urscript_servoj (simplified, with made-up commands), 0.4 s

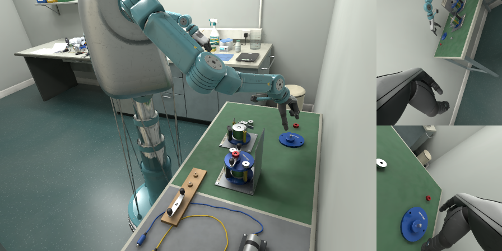R joints 30 49 -47 72 45 -31 -11, 522 -414 101, 15 -29 -94, 89 46 0, 58, tips 15 -3 125, 15 96 126, 7 44 74. L joints 44 67 -64 104 73 -35 -39, 459 297 210, 31 14 -94, -42 91 0, 11, tips 16 -28 124, 16 -65 125, 6 -43 74. Torso joints 492. Base. Camera -105 -1093 656, 24 81 -53, 94 -33 -9
right: servoj([0.5277, 0.8577, -0.8219, 1.2608, 0.7873, -0.5402, -0.1962])
right: rq_move(101)
right: set_thumb([0.015, -0.003, 0.125])
right: set_index([0.015, 0.096, 0.126])
right: set_middle([0.007, 0.044, 0.074])
left: servoj([0.7658, 1.1612, -1.1224, 1.8199, 1.2781, -0.6145, -0.6774])
left: rq_move(226)
left: set_thumb([0.016, -0.028, 0.124])
left: set_index([0.016, -0.065, 0.125])
left: set_middle([0.006, -0.043, 0.074])
set_torso([0.492])
set_base([0.000, 0.000, 0.0000])

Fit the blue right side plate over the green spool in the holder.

right: servoj([0.5273, 0.8198, -0.8355, 1.1889, 0.7927, -0.4927, -0.2264])
right: set_index([0.015, 0.097, 0.126])
right: set_middle([0.007, 0.043, 0.073])
left: set_index([0.015, -0.065, 0.125])
